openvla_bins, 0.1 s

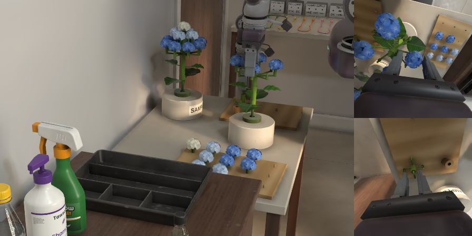R 235 -117 2041, -1 93 37, -30 34 -89, 26. L 215 -142 1656, -1 91 41, -29 39 -87, 53. Base. Camera 1446, 2 -93 -37

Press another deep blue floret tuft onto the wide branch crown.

128 128 128 128 128 128 70 128 129 128 128 128 128 146 128 128 128
